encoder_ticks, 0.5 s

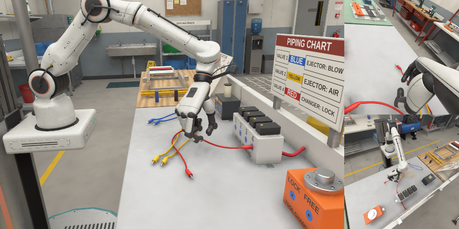R joints 13 36 83 -52 88 121, 635 -238 82, 26 -4 -97, -79 -58 -19, 9, tips 24 45 154, 25 89 157, 9 62 105, -14 57 94, -30 55 85. Torso joints 533. Base. Camera 462 -1025 460, 7 94 -34, 100 -9 -3
2190,2461,2997,1455,3048,3420,9,24,45,154,25,89,157,9,62,105,-14,57,94,-30,55,85,533,0,0,2048

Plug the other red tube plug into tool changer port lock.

2209,2432,3050,1505,3120,3576,9,24,45,154,25,89,156,9,62,105,-14,58,93,-30,55,85,533,0,0,2048
